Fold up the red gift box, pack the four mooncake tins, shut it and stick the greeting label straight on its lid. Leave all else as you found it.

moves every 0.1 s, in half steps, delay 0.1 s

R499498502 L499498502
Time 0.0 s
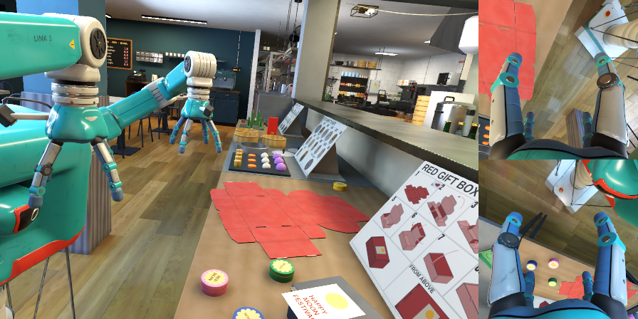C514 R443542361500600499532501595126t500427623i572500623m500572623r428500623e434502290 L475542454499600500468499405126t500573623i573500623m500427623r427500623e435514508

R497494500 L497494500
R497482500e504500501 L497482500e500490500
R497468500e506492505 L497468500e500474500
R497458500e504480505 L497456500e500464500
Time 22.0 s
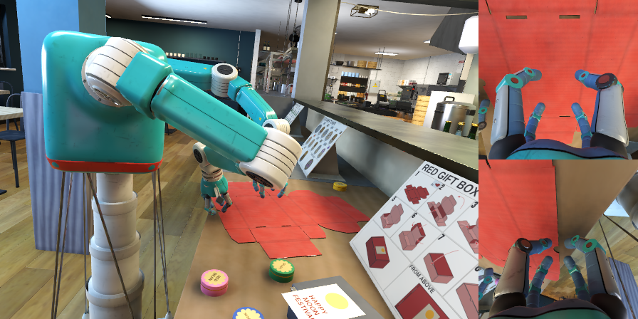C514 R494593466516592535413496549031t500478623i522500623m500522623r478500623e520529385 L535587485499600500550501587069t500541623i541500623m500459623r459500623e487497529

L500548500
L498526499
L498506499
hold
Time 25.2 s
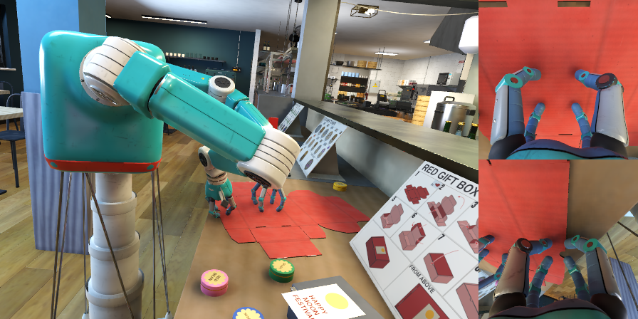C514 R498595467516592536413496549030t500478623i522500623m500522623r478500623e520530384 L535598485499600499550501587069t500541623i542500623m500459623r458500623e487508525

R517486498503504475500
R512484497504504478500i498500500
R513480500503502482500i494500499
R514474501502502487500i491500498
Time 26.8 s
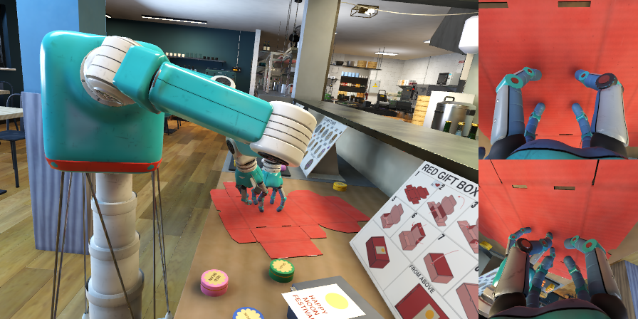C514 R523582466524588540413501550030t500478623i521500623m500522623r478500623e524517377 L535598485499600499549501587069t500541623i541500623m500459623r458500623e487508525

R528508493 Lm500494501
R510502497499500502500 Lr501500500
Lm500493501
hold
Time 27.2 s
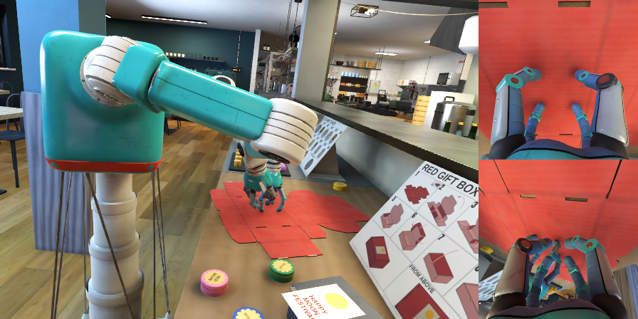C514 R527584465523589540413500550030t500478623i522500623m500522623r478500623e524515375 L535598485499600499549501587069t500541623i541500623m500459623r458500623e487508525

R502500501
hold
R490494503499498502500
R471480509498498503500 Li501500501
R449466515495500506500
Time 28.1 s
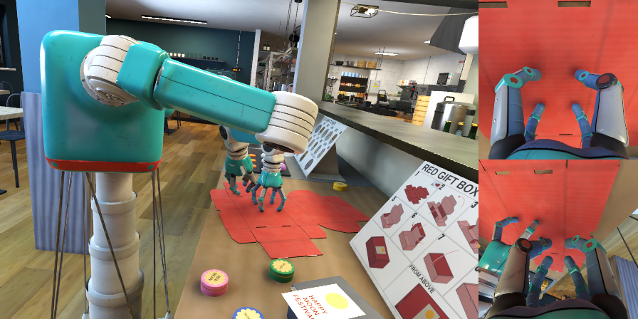C514 R509576469517592536413497549030t500478623i522500623m500522623r478500623e526512382 L535598485499600499549501587069t500541623i542500623m500459623r458500623e487508525

R426534485500500503500
R448548486
R475556494
R494556498
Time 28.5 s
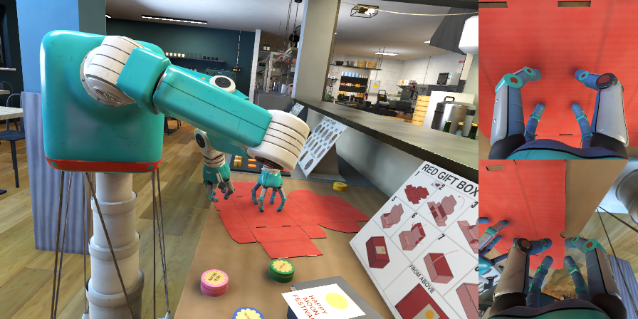C514 R494584466516592536413496549030t500478623i522500623m500522623r478500623e523521385 L535598485499600499549501587069t500541623i542500623m500459623r458500623e487508525

R503552500 Lm500491502
R506538499
R504518501 Lr503500500
R503504502500498500500 Lr503500500
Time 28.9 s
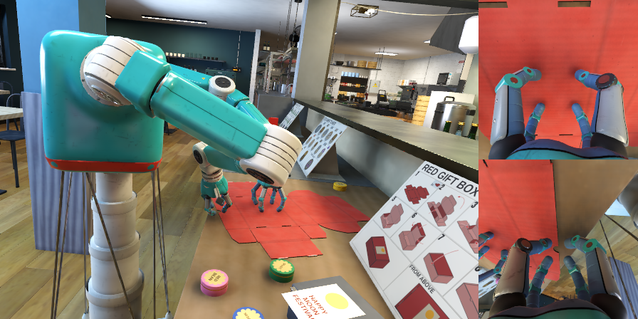C514 R495594466516592536413496549030t500478623i522500623m500522623r478500623e521528385 L535598485499600499549501587069t500541623i542500623m500459623r458500623e487508525

R502498501 Lr503500501
hold
Li502500503
hold
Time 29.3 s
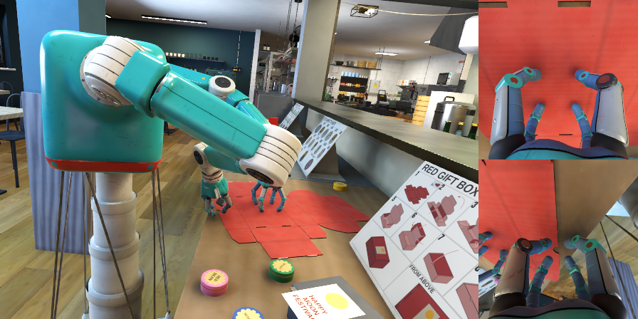C514 R494594466516592536412496548030t500478623i522500623m500522623r478500623e521528385 L535598485499600499549501587069t500541623i542500623m500459623r458500623e487508525

R504500501 Lm500490502
R507500500 Lr504500500
Lm500490502
hold
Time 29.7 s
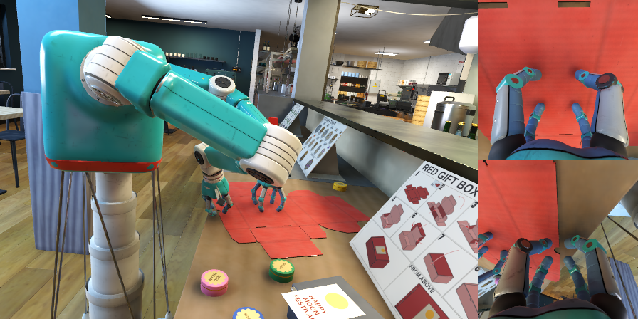C514 R495594466516592536412496548030t500478623i522500623m500522623r478500623e521528385 L535598485499600499549501587069t500541623i541500623m500459623r458500623e487508525

hold
R504508501 Lm500489502
R507516500
R510512503
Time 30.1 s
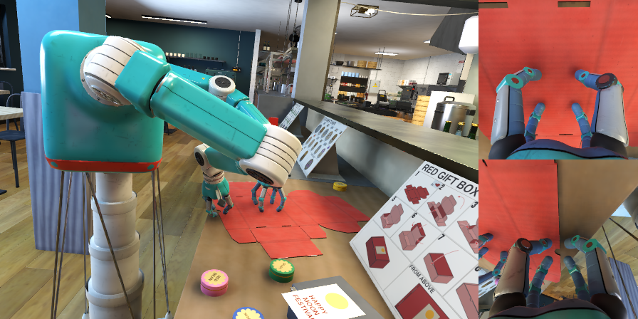C514 R496595466516592536412496548030t500478623i522500623m500522623r478500623e521528385 L535598485499600499549501587069t500541623i541500623m500459623r458500623e487508525

R515506504
R518504506 Li503500502
R521502506i503500502
Ri504500502 Lr502500500
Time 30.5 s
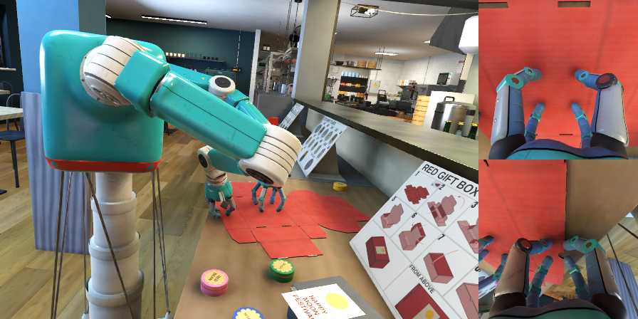C514 R498596467515592536412496548030t500478623i520500622m500522623r478500623e521528385 L535598485499600499549501587069t500541623i541500623m500459623r459500623e487508525

Ri503500502 Li503500501m500488501
Ri502500502
Ri502500503 Lr500500499
R513504500500502497500 Lr499500500
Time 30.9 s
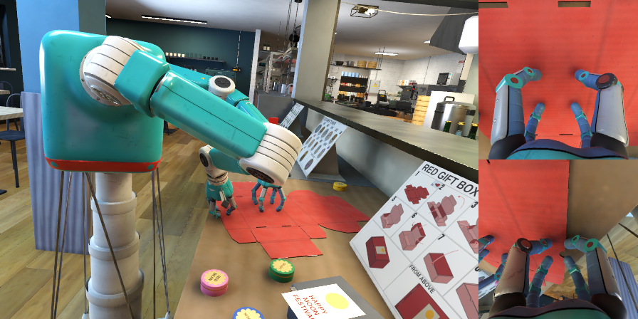C514 R498596467515592536412495548030t500478623i521500622m500522623r478500623e521528385 L535598485499600499549501587069t500541623i541500623m500459623r460500623e487508525

R514496501502502487500
R517488500504504478500i503500502 L490534497
R516486499503504475500i501500501 Lr498500500
R514484498504504478500i497500499
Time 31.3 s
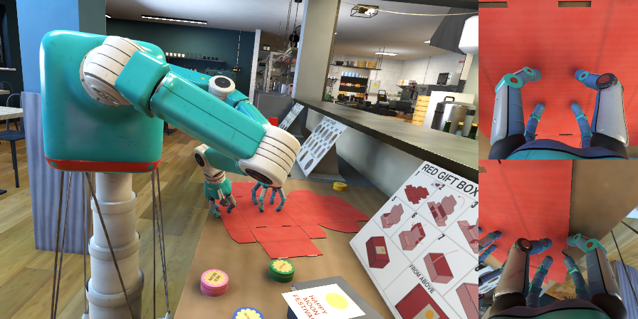C514 R498594467524590537413502550030t500478623i528500626m500522623r478500623e521529385 L535598485499600499549501587069t500541623i541500623m500459623r460500623e487508525

R513480500503502482500i493500498 Li504500502m500487501
R516474502502502487500i490500497 Lr497500500
R520470503i487500496
R515472504i493500498 L490534497m500487502r497500501
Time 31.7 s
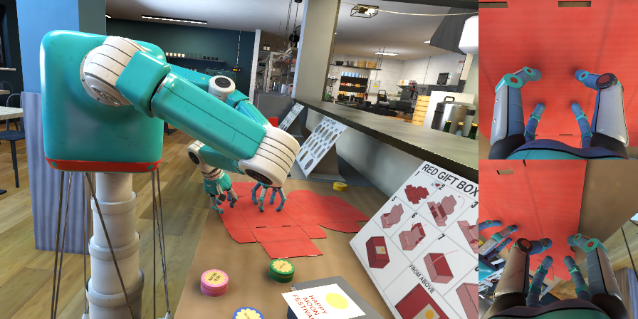C514 R501589467534586538415510552030t500478623i525500625m500522623r478500623e520529387 L535598485499600499549501587069t500541623i542500623m500459623r459500623e487508525

R519472504i499500499
R524474505500498503500
R534474505502498507500 Li504500503
R543476502504498508500 Lr496500501
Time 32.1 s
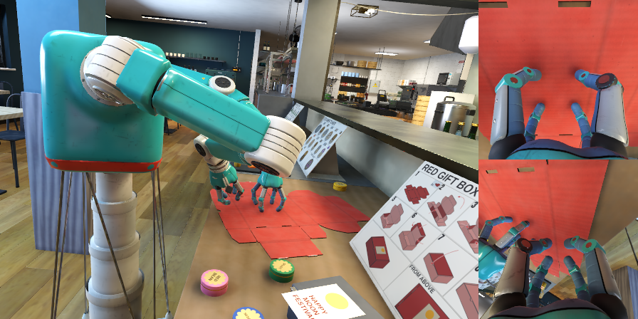C514 R505583468533586539414509551030t500478623i521500623m500522623r478500623e522524386 L535598485499600499549501587069t500541623i542500623m500459623r459500623e487508525

R551484498502498507500
R558494493501498506500 L490536497m500486502
R560502490500498507500 Lr496500501
R561508488498500509500
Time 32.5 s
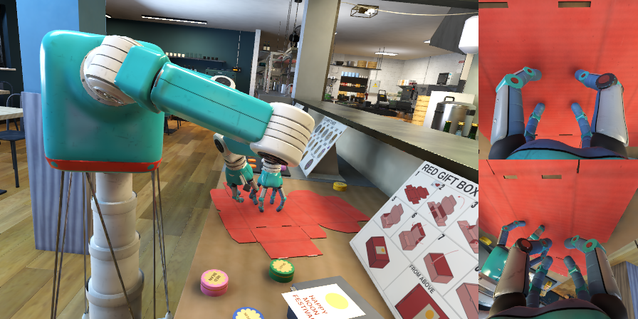C514 R516581468528587541413504550030t500478623i522500623m500522623r478500623e524517380 L535598485499600499549501587069t500541623i541500623m500459623r459500623e487508525

R556514489498500509500 Li505500502r496500501
R546516492
R529510494 Lr495500501
R510502497499500502500 L490536497
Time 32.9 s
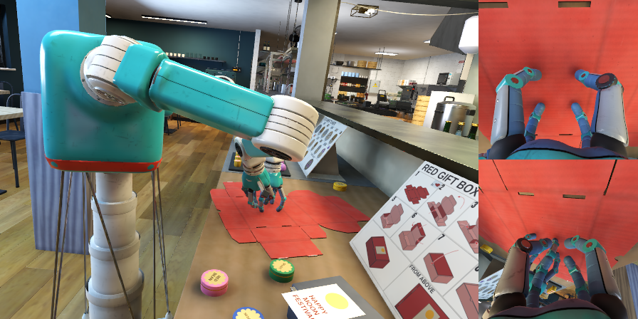C514 R527584466523589540413500550030t500478623i522500623m500522623r478500623e524514376 L535598485499600499549501587069t500541623i541500623m500459623r459500623e487508525

hold
R502500501 Lm500485501
R497500500
R474500501499498504500e502496507
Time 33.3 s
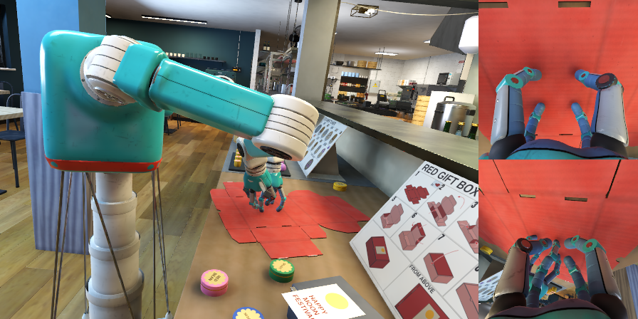C514 R527584465523589540413500550030t500478623i522500623m500522623r478500623e524514376 L535598485499600499549501587069t500541623i541500623m500459623r459500623e487508525

R447500501497498508500e502502511
R420498503496498509500 Li506500502r494500500
R403498503494498511500
R399500502493498512500
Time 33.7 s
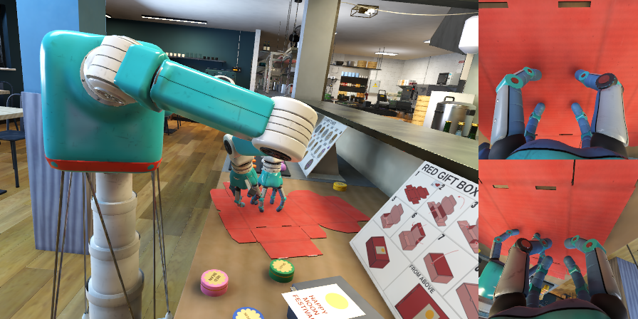C514 R513584466517591538412497548030t500478623i522500623m500522623r478500623e524515378 L535598485499600499549501587069t500541623i541500623m500459623r458500623e487508525

R407506501493498512500
R436522502495500514500 Lm500484501
R469538502496500512500 Lr499500500
R493546502498498509500
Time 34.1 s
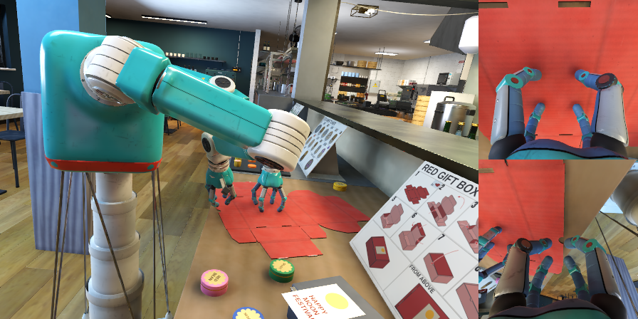C514 R495587466509594534413491548030t500478623i522500623m500522623r478500623e523521384 L535598485499600499549501587069t500541623i541500623m500459623r455500623e487508525

R508546503498498506500 Lr500500501
R515536504 Lr501500501
R518522503
R522508504 Lr502500500
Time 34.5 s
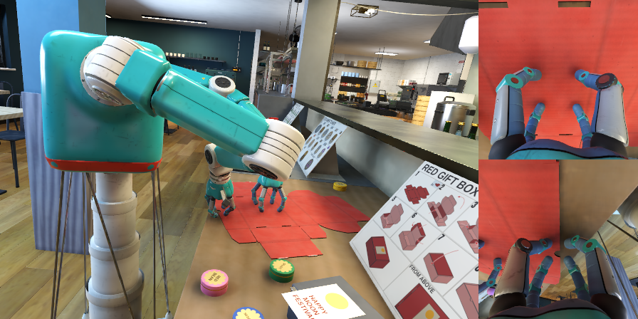C514 R496596467505594533413488547029t500479622i521500623m500522623r478500623e522526385 L535598485499600499549501587069t500541623i541500623m500459623r455500623e487508525

R525506506 Li507500501
R519506504t500496502 Lr503500500
R516506502i502500502 Lm500483500
Rt500495502i501500502 Lm500483501r504500500
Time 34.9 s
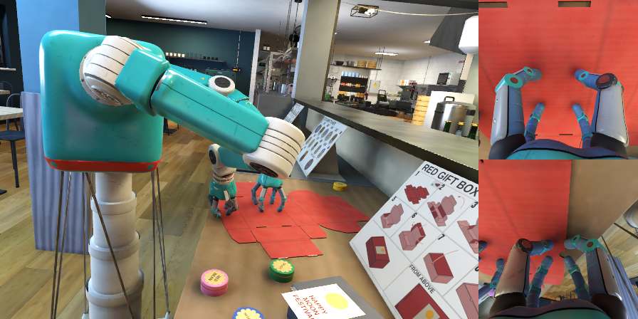C514 R498596467504594533413487547028t500481622i522500622m500522623r478500623e522525385 L535598485499600499549501587069t500541623i542500623m500459623r455500623e487508525

L490534497i507500502r505500500
R513506500501500496500t500495502
R511506498502502487500i500500502 L490536497r505500500
R510504497505504476500 Lr506500500
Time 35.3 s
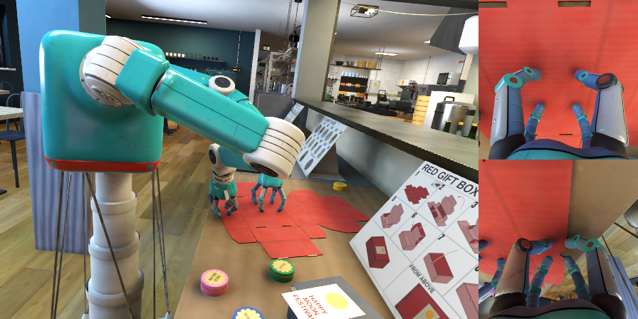C514 R498596467505594533413488547030t500478623i523500623m500522623r478500623e522525385 L535598485500600499549501587069t500541623i542500623m500459623r456500623e487508525

R510502497507504470500
R508502499507504470500t500501500 Lr506500500
R511500498505506469500t500502499 Lm500482501
R510500500507506468500i500500501 Lr506500500
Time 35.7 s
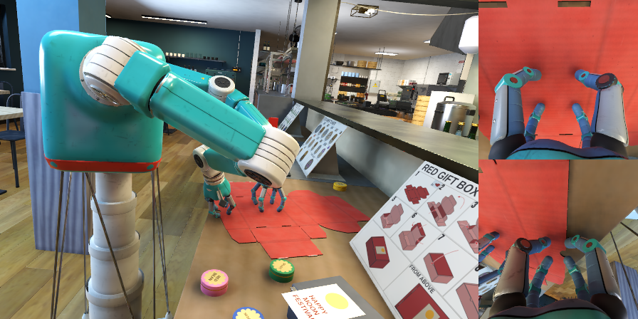C514 R498595467524590537413503549032t500476624i522500623m500522623r478500623e520529386 L535598485500600499549501587069t500541623i542500623m500459623r457500623e487508525

R511500498507506468500t500502499i499500501 Li507500503
R511498498507504470500e491518516 Lr506500500
R513500500504504481500e496510512
R517500500i498500500e498504503
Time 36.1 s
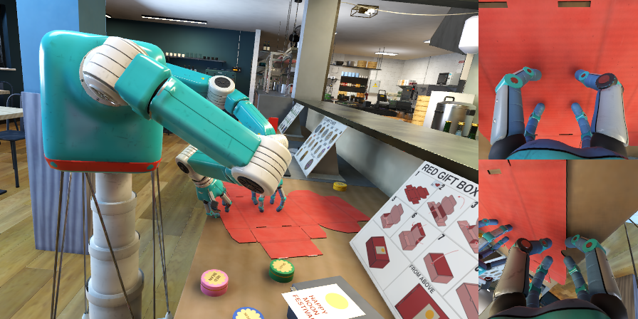C514 R497594467542581540417518553030t500478623i523500624m500522623r478500623e518535389 L535598485500600499549501587070t500541623i542500623m500458623r459500623e487508525

hold
R517502500501500496500i497500499
Lr503500499
Li508500502
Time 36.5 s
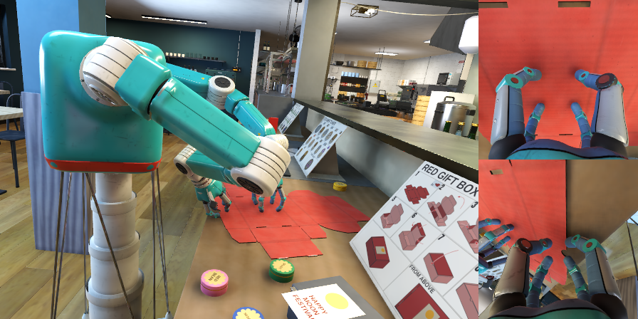C514 R497594467543581540417518553030t500478623i523500624m500522623r478500623e517536389 L535598485499600499549501587070t500541623i541500623m500458623r460500623e487508525

R517500500i496500499
R517494500 Lr497500500
R519486502
R520480500i495500499 Lr496500501
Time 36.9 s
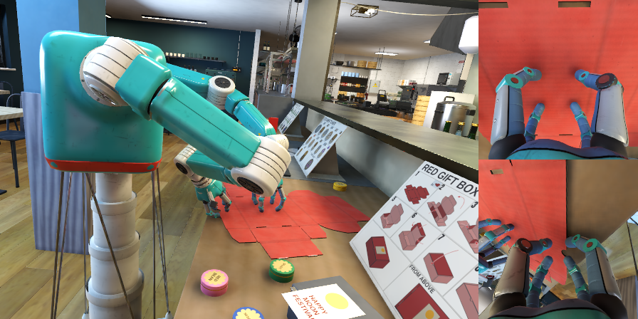C514 R497594467543581540417518553030t500478623i524500624m500522623r478500623e517536389 L535598485499600499549501587070t500541623i541500623m500458623r461500623e487508525

R523474500
R528470503498500499500i493500498
R532468504498500503500i491500497
R538468506498500506500i488500496
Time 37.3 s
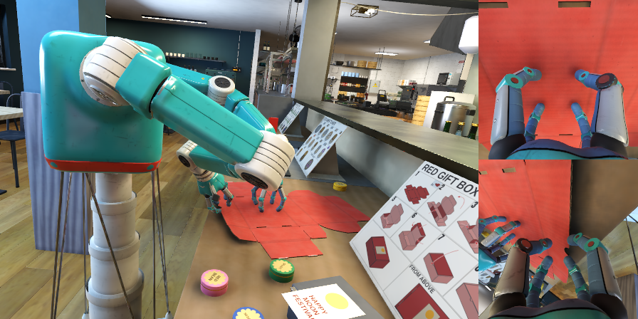C514 R498589467541582539417516553030t500478623i528500625m500522623r478500623e519532389 L535598485499600499549501587070t500541623i541500623m500458623r459500623e487508525

R540470507498498509500i491500497 Lr498500500
R540470507500496513500i501500500 Li509500502
R549472504502496517500 L490536497
R556482499502496514500i504500501 Lm500484501
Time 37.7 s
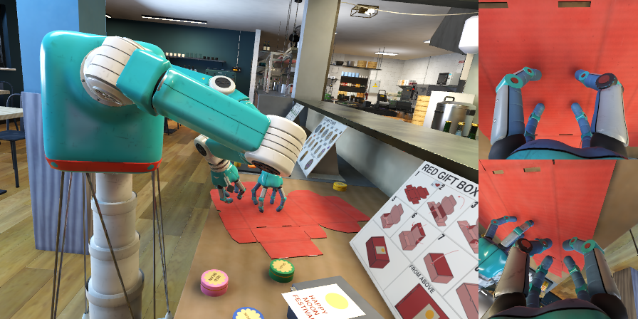C514 R507582469534585540415510552030t500478623i519500622m500522623r478500623e523524386 L535598485499600499549501587070t500541623i542500623m500458623r459500623e487508525

R559492494500496510500
R563502489498498509500 Lr498500500
R561508488498500509500 Lr497500501
R556514489500500507500
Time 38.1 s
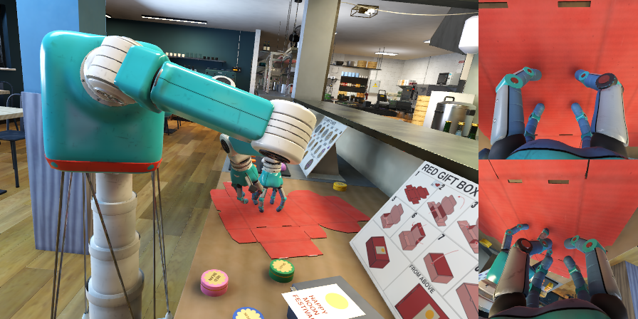C514 R520582467526588540413503550030t500478623i521500623m500522623r478500623e524516379 L535598485499600499549501587070t500541623i542500623m500458623r459500623e487508525

R547514490499498504500
R529510494
R511504498500500503500
R502500501 Lm500485501
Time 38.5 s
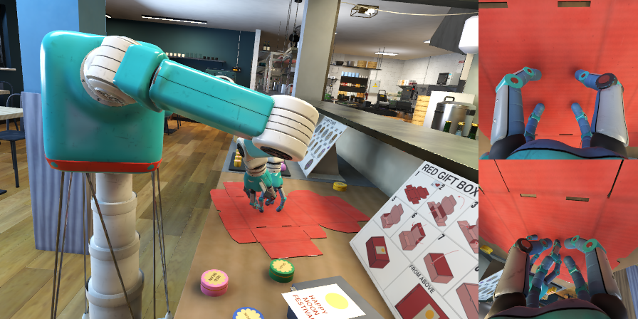C514 R527584466523589540413500549030t500478623i521500623m500522623r478500623e524514376 L535598485499600499549501587071t500541623i542500623m500457623r459500623e487508525

R500498500500500500500
R496498502t500496500i505500500m500504500r496500500
R477498508501494498500t500493500i507500500m500507500r493500500 Li509500502
R452494517502490497500 Lm500486501r496500500
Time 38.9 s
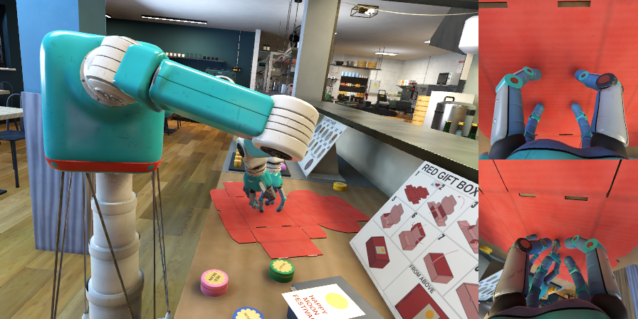C514 R526584466523589540413500549033t500477623i523500623m500523623r477500623e524514376 L535598485499600499549501587071t500541623i542500623m500457623r459500623e487508525

R429492525502484497500
R416492532504480495500
R413498543505478494500 Lm500487502r497500501
R416504552506476492500
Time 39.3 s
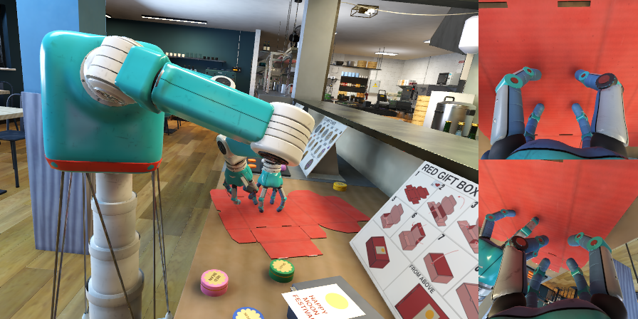C514 R510582472520587545407502537044t500471623i528500623m500528623r472500623e524517381 L535598485499600499549501587071t500541623i542500623m500457623r457500623e487508525

R425508561506474489500
R431512569506474489500 Lm500488502
R436516572507474488500
R441518573507474488500e480522580 Lm500488501r498500500
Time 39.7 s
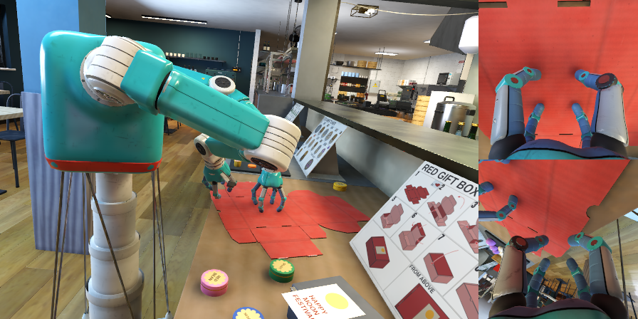C514 R493585486518583553402509518044t500471623i528500623m500529623r471500623e522525396 L535598485499600499549502587071t500541623i542500623m500457623r457500623e487508525

R449524565506480489500 Lm500489501
R463528557503484492500 Lr499500500
R475534544
R489534532501498498500
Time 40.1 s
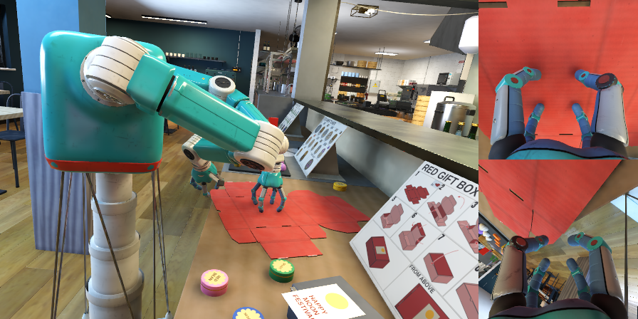C514 R482590500516580558401516504044t500471623i528500623m500529623r471500623e517530411 L535598485499600499550502587071t500541623i542500623m500457623r457500623e487508525

R497520518 Lm500490501
hold
R503500500 Lr500500501
Lm500491501
hold
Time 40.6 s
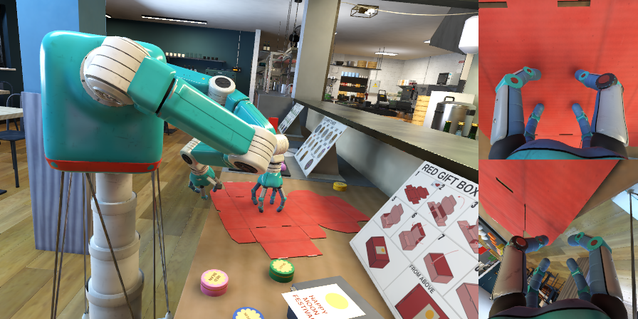C514 R481594503516580558401516504044t500471623i528500623m500529623r471500623e514533415 L535598485499600499550501587071t500541623i542500623m500457623r457500623e487508525

hold
R504510501 Lm500492501r501500500
R509520502
R515516504
R521508506 Lm500493501
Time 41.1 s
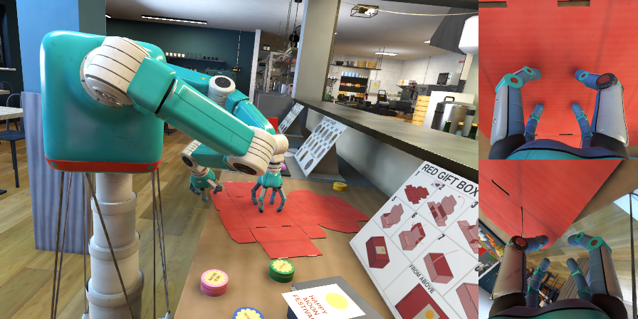C514 R482597504516580558401516505044t500471623i528500623m500529623r471500623e514534415 L535598485499600499550501587072t500541623i542500623m500456623r458500623e487508525

R524502505 Lm500494502
R522496504
R515486504500504497500
R510474503500510493500 Lm500495502
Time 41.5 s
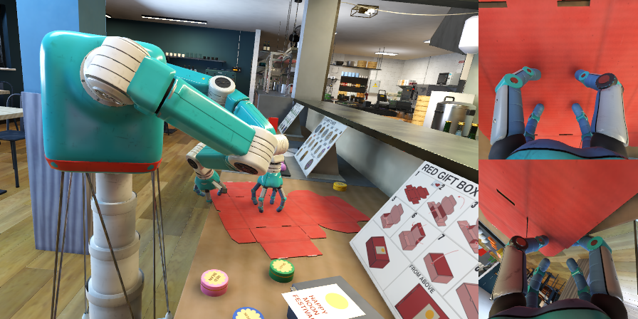C514 R486598504516580558401516504044t500472623i529500623m500529623r471500623e514533414 L535598485499600499550501587072t500541623i542500623m500456623r458500623e487508525

R512468504499514492500 Lr502500500
R516468505497516490500 Lm500496502
R524468505497516490500i497500500 Lr502500501
R524466508496516495500i496500499 Li508500502
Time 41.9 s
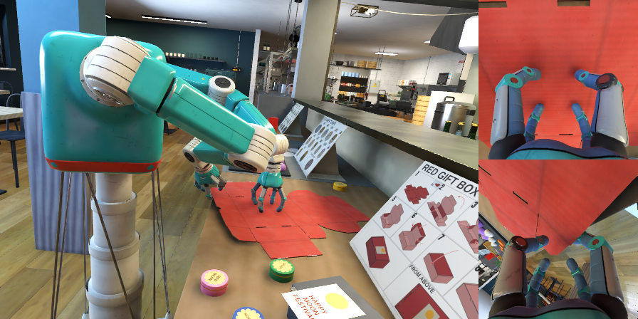C514 R487592505525579556403521514044t500472623i532500624m500529623r471500623e514533417 L535598485499600499550501587072t500541623i542500623m500456623r458500623e487508525

R531466508497516498500i495500499 Lm500497502
R537468507498518503500i494500499
R544470498498520509500i493500499 Lr502500500
R550470483499522512500i492500499 Lm500498502
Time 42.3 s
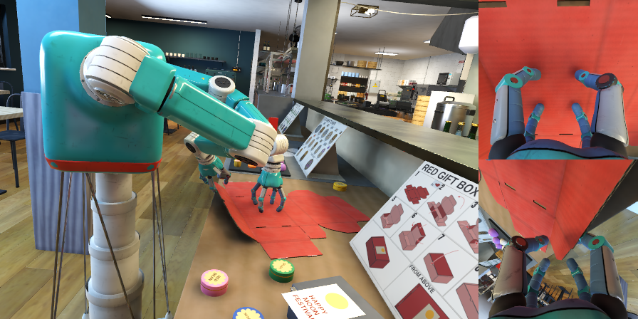C514 R492586506532580550406521525044t500471623i533500624m500529623r471500623e514530419 L535598485499600499550501587071t500541623i542500623m500456623r458500623e487508525

R557476460500522513500 Li507500502
R559484441500522513500i493500498
R558492429499518512500 Lm500499502
R554494423500514510500
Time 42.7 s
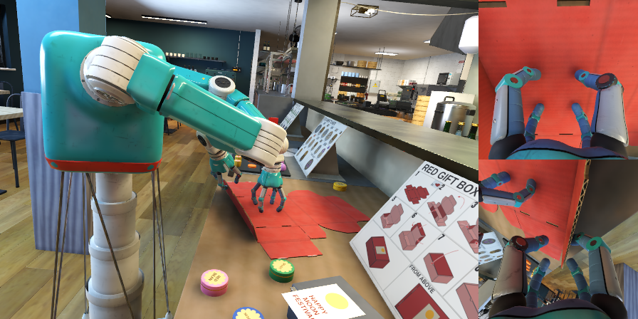C514 R502582498531584545409512541044t500471623i529500624m500529623r471500623e519528410 L535598485499600499550502587071t500541623i542500623m500457623r458500623e487508525

R551496418498510509500
R549498414497508508500 Lr502500500
R550500415498506506500i497500499 Lm500500501
R552502419498504506500
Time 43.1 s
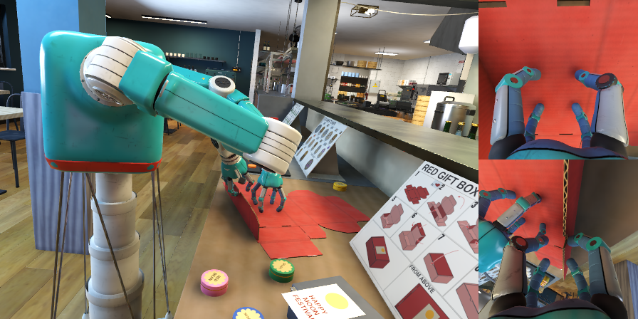C514 R512581481528586542412505548044t500471623i527500623m500529623r471500623e522525391 L535598485499600499550502587071t500541623i542500623m500457623r458500623e487508525

R555504433498502506500i498500499 Lm500501501
R557506453496502505500
R558508466496500505500i499500500
R553508472499500504500 Li506500502
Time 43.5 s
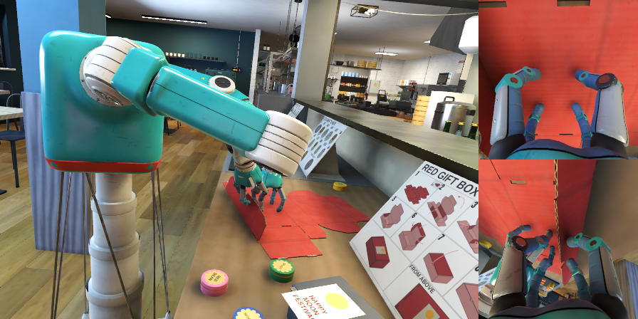C514 R522582467525588540413502550044t500471623i526500622m500529623r471500623e523520376 L535598485499600499550501587071t500541623i542500623m500457623r458500623e487508525

R535504483i501500501 Lm500502501
R515502494i502500501
hold
Ri503500501 Lm500503502r503500500
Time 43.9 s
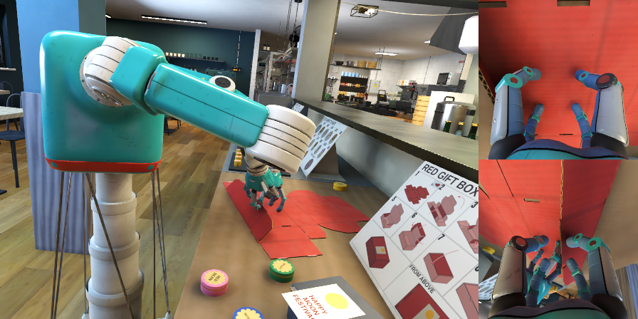C514 R528583463523589540413500550044t500471623i526500622m500529623r471500623e522518372 L535598485499600499550501587071t500541623i542500623m500457623r458500623e487508525

R507498498497500500500t500504500i498500501m500496500r504500500
R509474492493500500500t500505500i497500501m500495500r505500500
R513452482489500502500i501500501m500495500r505500500 Lm500504501
R532452474489500502500t500501500i498500500m500498500r502500500 Li505500502
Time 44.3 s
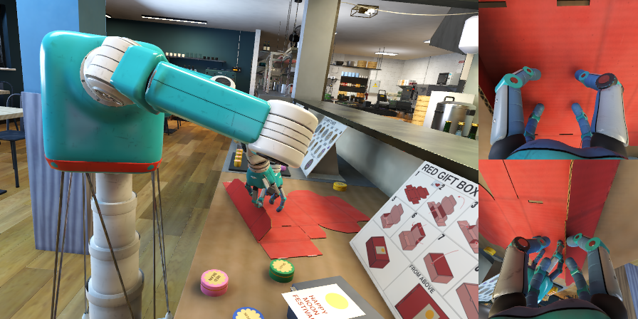C514 R529579462523590537413501550037t500475623i526500623m500525623r475500623e523516372 L535598485499600499550501587071t500541623i542500623m500457623r458500623e487508525

R553468465490500500500t500507497i489500496m500489496r511500496
R574492458t500513494i479500491m500481491r519500491 Lm500505501
R588512456t500502500i497500499m500497499r503500499
R593522455t500504499i494500498m500494498r506500498
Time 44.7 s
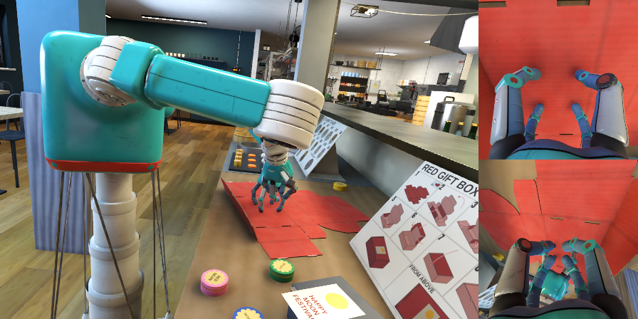C514 R542574454522592532413504549015t500484619i513500619m500513619r487500619e523507367 L535598485499600499550501587071t500541623i542500623m500457623r458500623e487508525

R596524454t500494504i510500505m500510505r490500505 Lm500506501r502500500
R592528456
R585532459498500499500t500495502
R565540473 Li504500502m500507501
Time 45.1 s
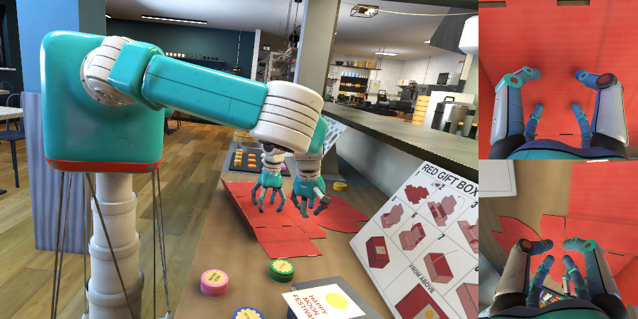C514 R562580444522592532413503549026t500480623i520500623m500519622r481500622e522508364 L535598485499600499550501587071t500541623i542500623m500457623r458500623e487508525

R542550487
R528554496e500526520
R520548497
R510528500 Lm500508501
